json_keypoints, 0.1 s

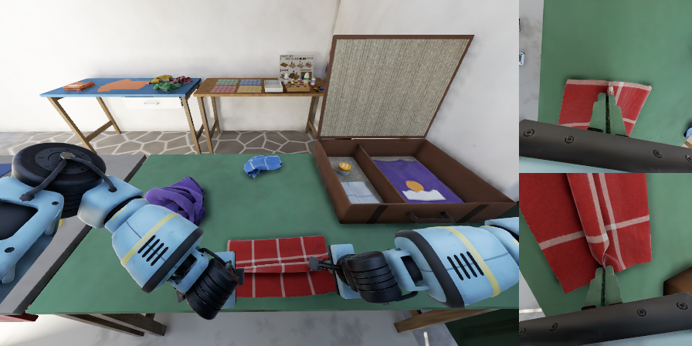R 373 -209 830, 42 1 -91, 91 6 42, 2. L 354 81 828, 42 -1 -91, 91 7 41, 2. Base. Head 0 41. Camera 169 0 1378, 75 0 -66, 0 -100 0
{"right": {"points": [322.3, -210.7, 938.8, 362.6, -210.0, 825.2, 382.6, -208.8, 834.5]}, "left": {"points": [304.3, 82.5, 937.5, 364.3, 82.0, 833.0, 344.1, 80.4, 823.8]}, "base": [0.0, 0.0, 0.000], "head": [-0.001, 0.722]}

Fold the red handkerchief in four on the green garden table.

{"right": {"points": [316.4, -211.0, 935.9, 355.6, -210.6, 821.8, 377.7, -209.2, 832.0]}, "left": {"points": [303.0, 83.4, 935.2, 364.1, 83.1, 831.1, 341.3, 81.3, 820.7]}, "base": [0.1, 0.1, 0.000], "head": [-0.001, 0.724]}
